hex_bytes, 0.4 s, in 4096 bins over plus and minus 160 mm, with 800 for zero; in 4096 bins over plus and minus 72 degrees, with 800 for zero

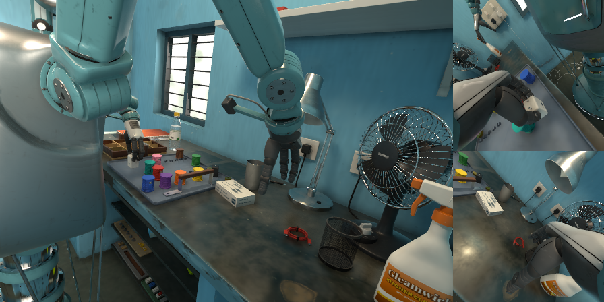R 127 171 452, 0 100 0, 60 0 80, 96, tips 15 -12 123, 21 106 124, 4 106 125. L -322 294 854, 0 100 0, -71 0 71, 30, tips 15 -22 124, 21 -67 126, 4 -68 125. Base. Camera 376, 3 25 97, 99 -13 0

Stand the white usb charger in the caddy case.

800800800800800800000800800800800800800800800800789BD562D800800800D67800800800800800800800800800800800800
